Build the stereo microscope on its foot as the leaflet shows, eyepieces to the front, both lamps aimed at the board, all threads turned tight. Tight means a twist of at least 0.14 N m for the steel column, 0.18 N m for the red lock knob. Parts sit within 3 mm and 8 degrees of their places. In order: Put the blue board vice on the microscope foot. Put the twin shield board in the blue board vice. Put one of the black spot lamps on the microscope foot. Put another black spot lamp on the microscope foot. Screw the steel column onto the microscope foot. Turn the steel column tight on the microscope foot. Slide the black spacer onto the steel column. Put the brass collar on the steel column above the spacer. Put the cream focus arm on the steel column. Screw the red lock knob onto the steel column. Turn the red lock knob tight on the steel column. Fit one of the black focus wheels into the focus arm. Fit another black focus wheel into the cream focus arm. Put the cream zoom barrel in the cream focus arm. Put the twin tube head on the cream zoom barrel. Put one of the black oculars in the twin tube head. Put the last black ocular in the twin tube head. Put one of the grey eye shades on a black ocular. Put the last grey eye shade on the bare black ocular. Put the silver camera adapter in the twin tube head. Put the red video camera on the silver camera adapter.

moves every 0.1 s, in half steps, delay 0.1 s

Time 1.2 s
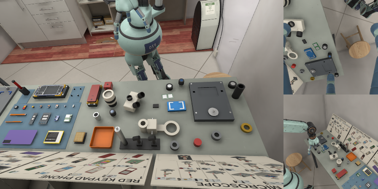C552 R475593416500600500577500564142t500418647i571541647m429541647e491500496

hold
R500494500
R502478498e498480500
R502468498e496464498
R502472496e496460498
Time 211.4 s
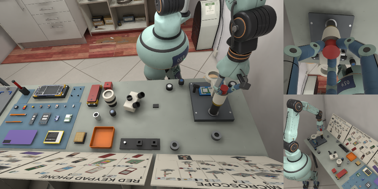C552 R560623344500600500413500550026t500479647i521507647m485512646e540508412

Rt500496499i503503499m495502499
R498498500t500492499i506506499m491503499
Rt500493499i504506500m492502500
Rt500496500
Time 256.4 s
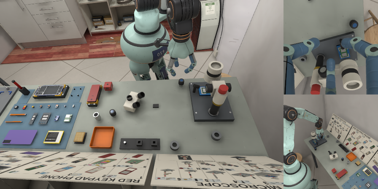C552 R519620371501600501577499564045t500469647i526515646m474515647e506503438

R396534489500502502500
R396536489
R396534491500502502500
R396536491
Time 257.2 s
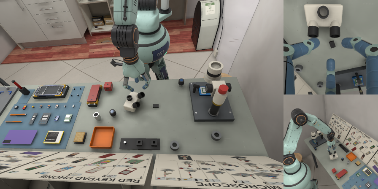C552 R474636367501600500578499562046t500469647i527515646m473515647e489509425

R448542494
R478538498
R496524500
R502508500500502502500
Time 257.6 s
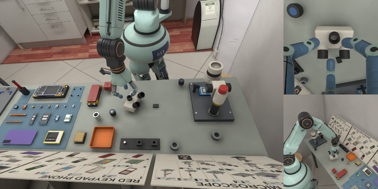C552 R461644366501600500578499562046t500469647i527515646m473515647e482515418

hold
hold
R502510508
R506520516498502500500
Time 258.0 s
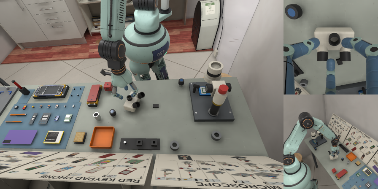C552 R462645366500600500579500561046t500469647i527515646m473515647e482515418

R506532512
R502538504
R500538498
R500530498
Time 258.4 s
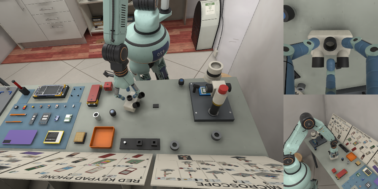C552 R463652369500600500579500561046t500469647i527515646m473515647e481518415

R500520500
R500514500
hold
hold
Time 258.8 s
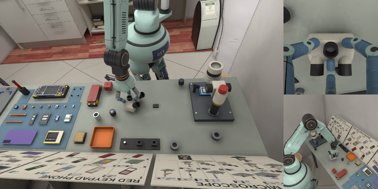C552 R463656368500600500579500561046t500469647i527515646m474515647e481520412

Rt500505500i496498500m504498500
hold
Rt500505500
Rt500505500i497498500m504497500
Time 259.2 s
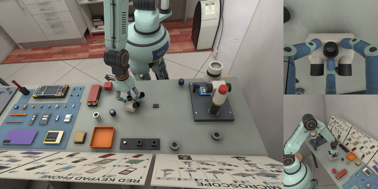C552 R463656368500600500579500561039t500473647i524514646m476514646e480520412

Rt500505500i497498500m504497500
Rt500505500i497498501
Rt500505500i497498501m504498500
Rt500505500i497498500m504498500
